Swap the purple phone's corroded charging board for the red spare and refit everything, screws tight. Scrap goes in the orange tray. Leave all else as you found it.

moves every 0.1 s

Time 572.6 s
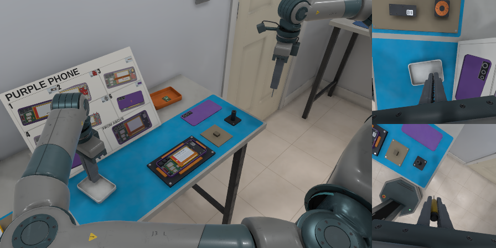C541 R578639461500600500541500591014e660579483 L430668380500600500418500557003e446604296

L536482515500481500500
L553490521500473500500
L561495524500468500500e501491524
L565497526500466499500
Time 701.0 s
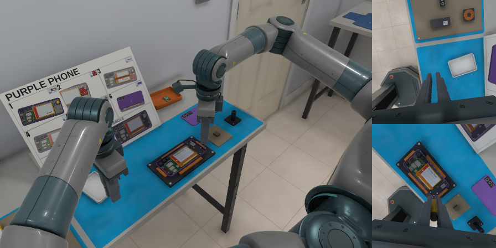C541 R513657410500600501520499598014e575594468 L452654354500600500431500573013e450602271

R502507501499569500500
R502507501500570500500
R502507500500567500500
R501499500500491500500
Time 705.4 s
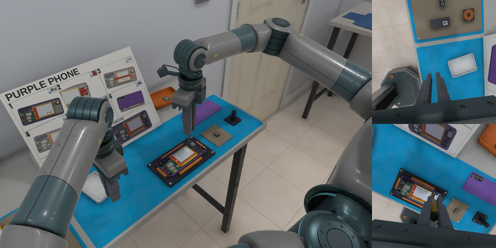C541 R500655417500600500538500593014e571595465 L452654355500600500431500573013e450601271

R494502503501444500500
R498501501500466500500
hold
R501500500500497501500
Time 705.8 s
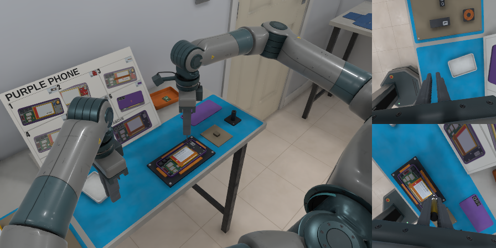C541 R499655418500600500499500600014e570597465 L452654355500600500431500573013e450601271

hold
hold
R502502500500500500500
R502504500
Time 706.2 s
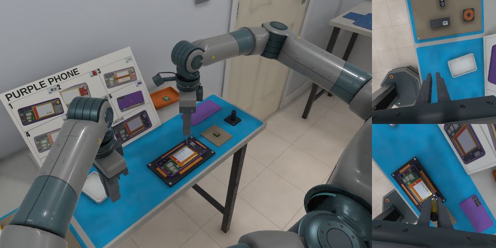C541 R499656418499600500499500600014e570597465 L452654355500600500431500573013e450601271

R502507500
R502508500500504500500e500500500
R502506500500523500500e501485498
R502506501500546500500e502482498
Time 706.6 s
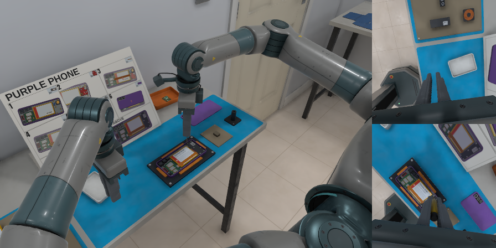C541 R499657418499600500513500599014e570596465 L452654354500600500431500573013e450601271

R502506501500563500500e502485498
R502506501499569499500e501490498
R502506501499571500500e500493498
R502506500499571500500
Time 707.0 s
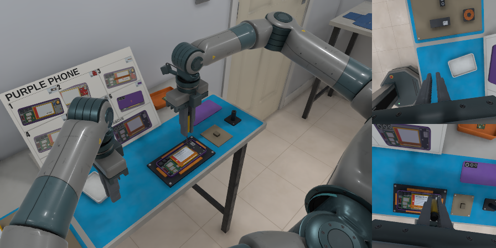C541 R499657418499600500582500558014e571590464 L452654354500600500431500573013e450602271

R502505500500571500500
R502505500499571500500
R502505500499571500500
R502505500499571500500e501491498
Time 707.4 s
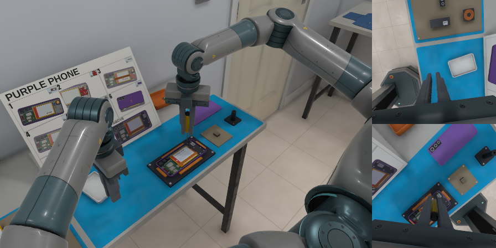C541 R500657418500600500597500477014e572587464 L452654354500600500431500573013e450602271

R502505499500571500500e501489497
R502505499500571500500e500486495
R502505499500571500500
R502505499500571501500
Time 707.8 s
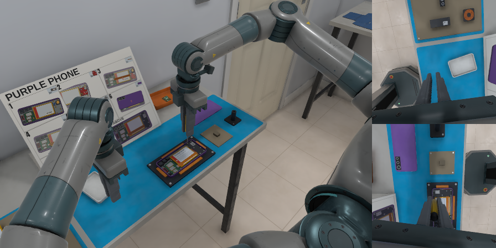C541 R500657418500600500546500411014e572581462 L452654354500600500431500573013e450602271

R501505499500571501500
R501505499500571501500
R501505499499571500500
R501505499500572500500e499484491
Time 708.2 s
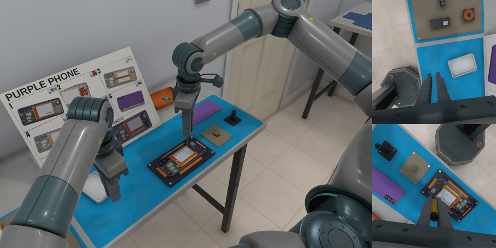C541 R500657418500600500464500407014e573576460 L452654354500600500431500573013e450602271

R501505499500573500500e499482490
R500505500500574500500e498481488
R500505500500575501500
R500505500500575500500
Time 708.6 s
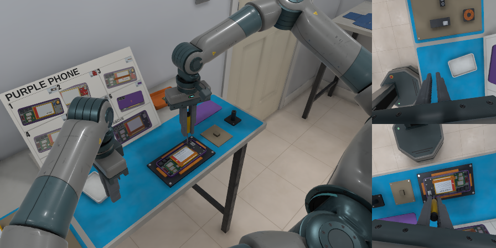C541 R500657417500600499405500470014e573569456 L452654354500600500431500573013e450601271

R500505500501575500500
R500505501500574500500
R501505501500567500500
R501505501500545501500
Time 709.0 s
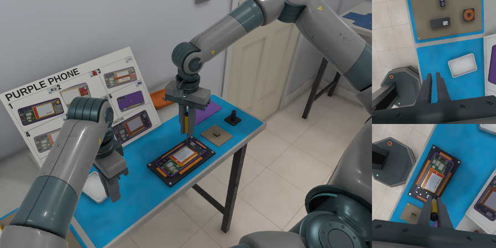C541 R499657417500600499414500551014e573561452 L452654354500600500431500573013e450601271

R501505501501522500500
hold
hold
hold
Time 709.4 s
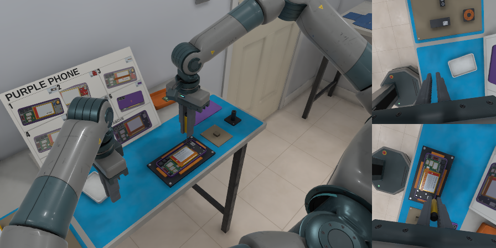C541 R499657417500600500420500560014e573560450 L452654354500600500431500573013e450601271

R502501501500499501500
R502497501500494501500
R502496501501474500500
R502496500501451500500
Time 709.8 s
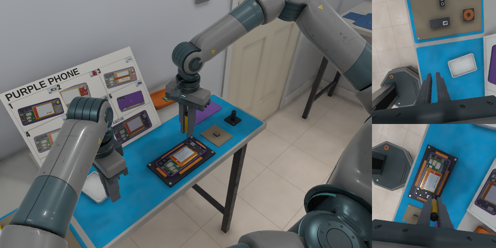C541 R499656418500600500411500546014e573560451 L452654355500600500431500573013e450602271

R502497499500434500500
R502498499500428500500
R502499500500427500500e498523513
R502499501500427500500
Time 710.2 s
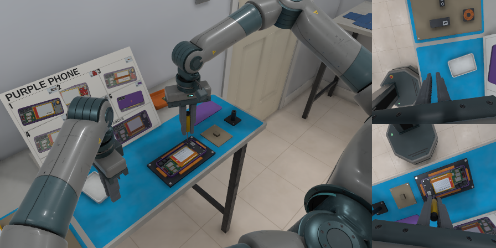C541 R500656418500600500407500462014e573567456 L452654355500600500431500573013e450601271

R502500501500427500500
R502500500500427500500
R502500500500428501500
R501499500500428501500
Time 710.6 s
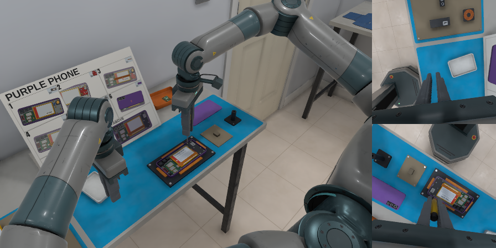C541 R500656418500600500470500405014e573575460 L452654355500600500431500573013e450601271

R501499501500429500500e498517506
R501499500500430500500
R501500501501430500500
R501499500500430500500
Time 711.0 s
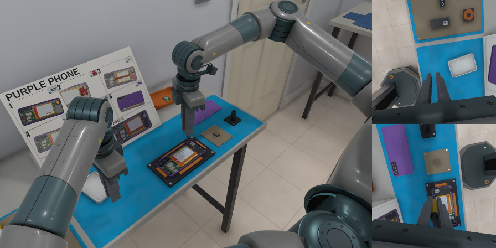C541 R500656418500600500553500415014e573581462 L452654354500600500431500573013e450601271

R501500500500430500500
R501499500500430500500
R501500500500430500500e497513502
R501499500501430500500
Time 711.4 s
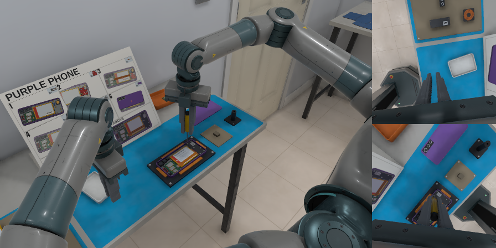C541 R500656418500600500599500483014e572586464 L452654355500600500431500573013e450601271

R501500500501430500500
R501500500500430500500
R501499500500430500500
R501499500500430500500
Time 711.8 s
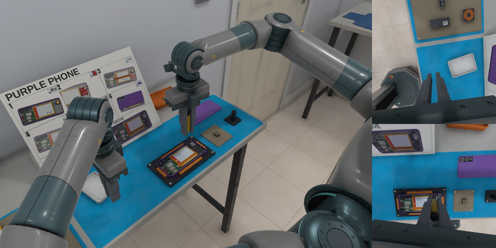C541 R499656418500600500578500563014e571591464 L452654355500600500431500573013e450601271

R501499500501430500500e498508500
R501500499501430500500
R501500499501437500500
R501504499500458500500
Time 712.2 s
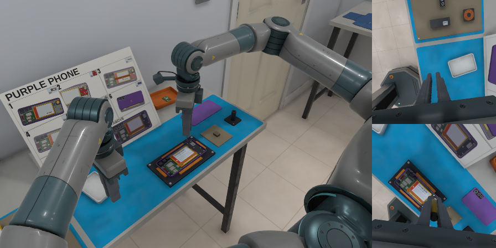C541 R499657418500600500509500600014e571593464 L452654354500600500431500573013e450602271

R502507500500487500500
R502506500500523500500
R502505500500549500500
R502505500499565500500
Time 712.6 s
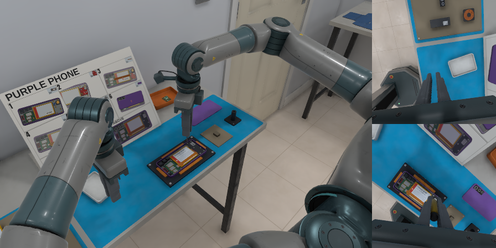C541 R499657418499600501535500594014e571594465 L452654354500600500431500573013e450601271

R502505500499570500500
R502505500499571500500e501493499
R502505500499572500500e501492499
R502505500499572500500e501493499
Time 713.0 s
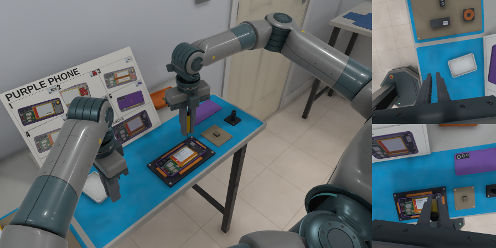C541 R500657418500600500593500536014e571590464 L452654355500600500431500573013e450602271

R502505500499572500500e501493499
R502505500499571500500e501492498
R502505500500571500500
R502505499500572501500
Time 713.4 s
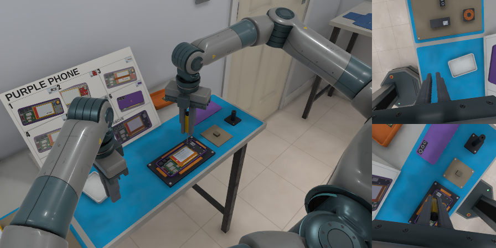C541 R500657418500600500589500453014e572586463 L452654354500600500431500573013e450602271

R502505499500572501500
R501505499500572501500
R501505500499571500500e500489496
R501505500499572500500e499486494
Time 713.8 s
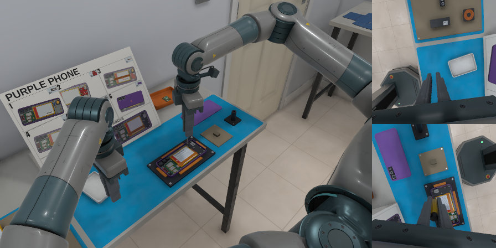C541 R500657418500600500523500403014e572582462 L452654354500600500431500573013e450602271

R501505500500572501500
R501505500501572501500
R501505500501571500500
R501505500500572500500
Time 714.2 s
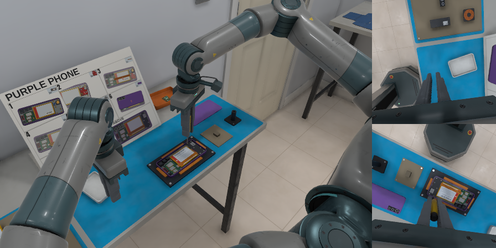C541 R500657418500600500442500419014e573576460 L452654354500600500431500573013e450602271

R501505500500573500500
R501505500500574501500
R501505500500575500500e498482488
R501505501500575500500e498480486
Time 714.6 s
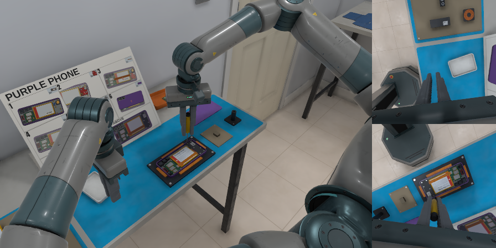C541 R500657417499600500400499493014e573570457 L452654354500600500431500573013e450602271

R501505501500575500500e497479484
R501505501500566500500e497482485
R501505501500544500500
hold
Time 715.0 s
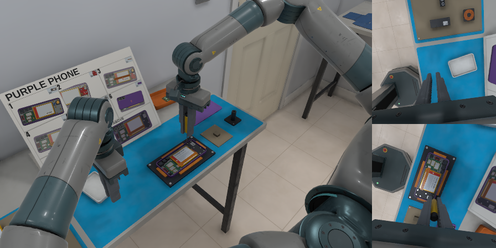C541 R499657418499600500419499558014e573562452 L452654354500600500431500573013e450602271

hold
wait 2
R502501501500500500500
R502497500500495500500
R502496500501474500500
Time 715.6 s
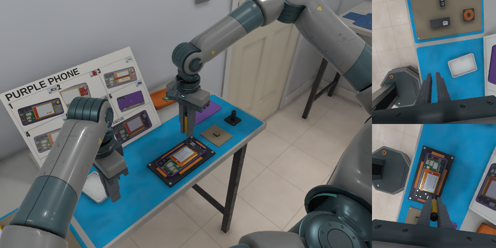C541 R499657418499600500419500559014e573562452 L452654355500600500431500573013e450602271

R502496500501451500500
R502497500501435500500
R503499500500429500500
R502499501500427500500
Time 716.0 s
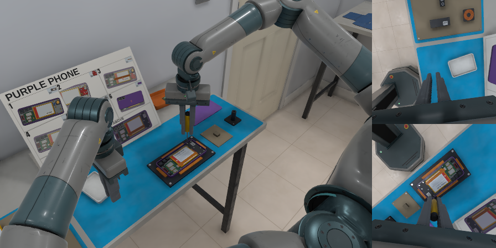C541 R500656418500600500400500495014e573568456 L452654354500600500431500573013e450601271

R502500501500426500500
R501500500500426500500
R502500500500427500500
R502499500500428500500e497518506
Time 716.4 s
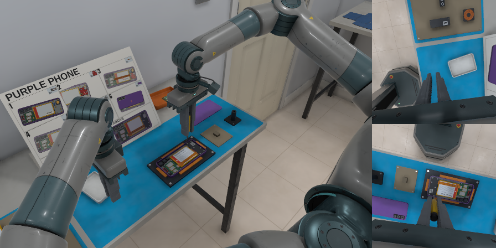C541 R500656418500600500441500419014e573576460 L452654355500600500431500573013e450601271

R502499501500429500500
R501499500500430500500
R501500500500430500500
R501500500500430500500
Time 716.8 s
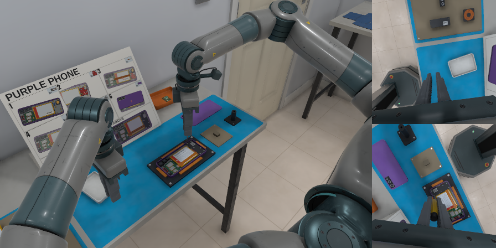C541 R500656418500600500523500403014e572581462 L452654354500600500431500573013e450602271

R501500501500430500500e498515504
R501499501500430500500
R501499500500430500500
R501499500500430500500
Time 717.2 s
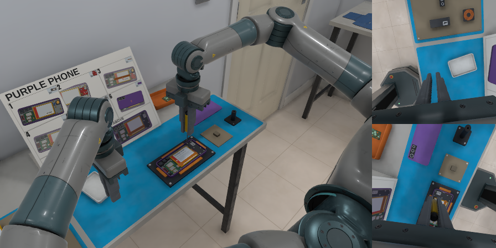C541 R500656418500600500588500453014e572586464 L452654355500600500431500573013e450601271

R501500500500430500500
R501499500500430500500
R501499499500430500500e497510500
R501499500501430501500
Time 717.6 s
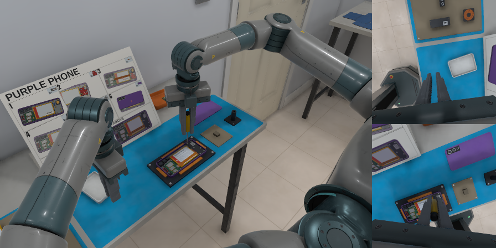C541 R500656418500600500594500535014e571591464 L452654355500600500431500573013e450601271

R501499500501430501500
R501500500500429500500
R501499499500430499500
R501501499501437500500
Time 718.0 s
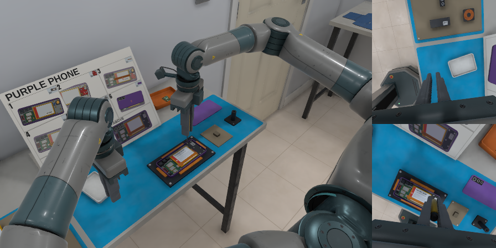C541 R499656418500600500535500594014e571595465 L452654355500600500431500573013e450601271

R501504499501458500500
R502507500500487500500
R502506500500522500500e500500500
R502506501500549500500e501496500
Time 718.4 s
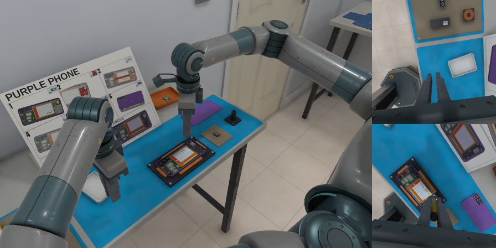C541 R499657418500600500509500600014e570596465 L452654354500600500431500573013e450601271

R502506501500565500500
R502506501499570500500
R502506501499572500500
R502506500499572500500
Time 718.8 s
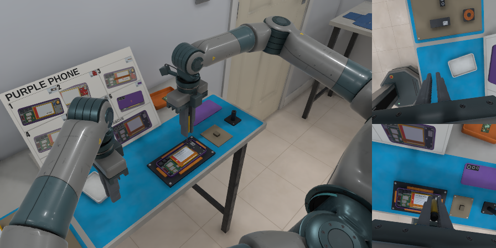C541 R499657418499600500577500563014e571593465 L452654354500600500431500573013e450601271

R502506500500572500500e500493498
R502506500500571500500e501490498
R502506500500571500500
R502506500500572500500
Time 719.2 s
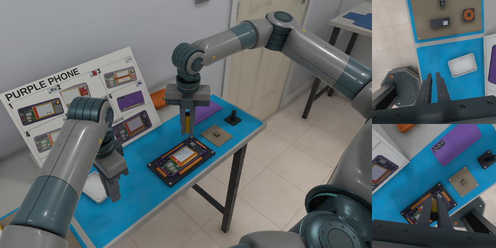C541 R500657418500600500599500484014e571589464 L452654354500600500431500573013e450602271

R502505500499572500500
R502505500500572501500
R502505500500572501500
R501505499500572500500e500489496
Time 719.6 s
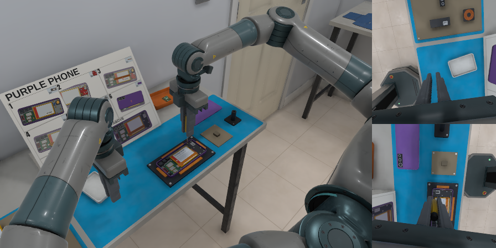C541 R500657418500600500552500415014e572585463 L452654354500600500431500573013e450602271

R501505500500571500500e500487495
R501505500500571500500
R501505500500572501500
R501505500500572501500
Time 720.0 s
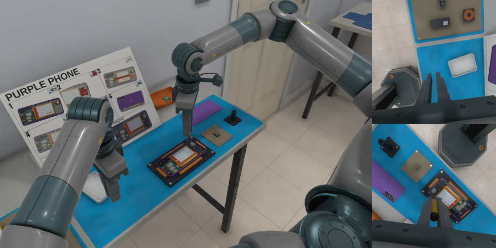C541 R500657418500600500470500405014e572580461 L452654354500600500431500573013e450602271

R501505500500572501500
R501505500500573500500
R501505500500574500500e498483490
R501505500500575500500e498482489
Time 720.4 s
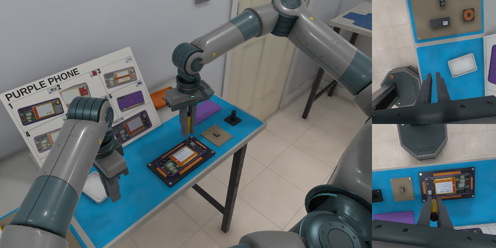C541 R500657418500600500408500461014e573574459 L452654354500600500431500573013e450602271

R501505500500575500500e498481488
R501505501500575500500e498482487
R501505501500566500500
R501505501500544500500
